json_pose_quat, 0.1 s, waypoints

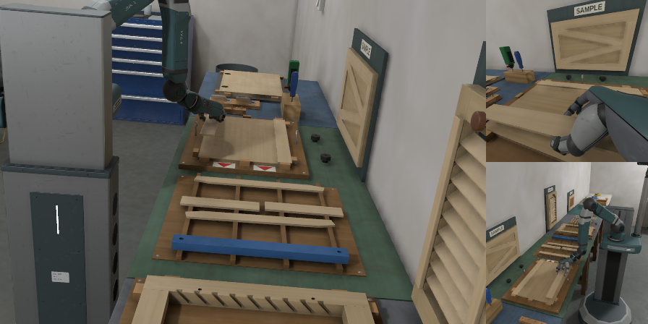R 421 -364 72, 71 -3 -71, -4 -100 1, 25, tips 15 19 124, 15 74 125, 6 45 63. Base. Camera -1383 -408 643, 93 -4 -37, -1 -100 8
{"arm": {"position": [0.421, -0.364, 0.072], "rotation": [0.012, 0.924, -0.016, 0.382], "gripper": 0.025, "thumb": [0.015, 0.019, 0.124], "index": [0.015, 0.074, 0.125], "middle": [0.006, 0.045, 0.063]}, "base": [0.000, 0.000, 0.000]}

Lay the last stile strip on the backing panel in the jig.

{"arm": {"position": [0.423, -0.362, 0.061], "rotation": [0.012, 0.923, -0.017, 0.384], "gripper": 0.010, "thumb": [0.016, 0.030, 0.122], "index": [0.016, 0.062, 0.123]}}
